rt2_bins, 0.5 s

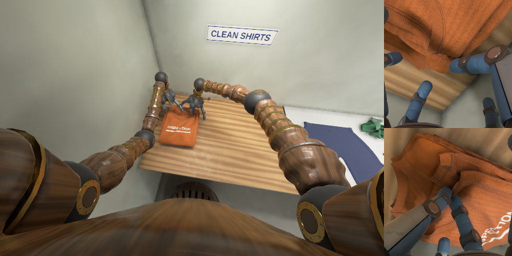R 755 59 898, -9 16 -98, -90 42 16, 0, tips 0 -5 181, 116 0 177, 0 12 184, -116 0 177. L 769 251 933, 0 -4 -100, -96 30 -1, 51, tips 0 16 167, 115 0 177, 0 -54 179, -116 0 177. Base. Head 5 60. Camera 106 7 1770, 49 4 -87, 9 -100 0

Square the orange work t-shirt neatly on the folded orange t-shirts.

0 128 128 128 128 128 128 255 128 128 128 128 128 128 128 128 128 128 128 128 129 122 128 124 140 110 188 128 128 128 128 128 128 128 128 128 128 128 128 128 128 128 128 128
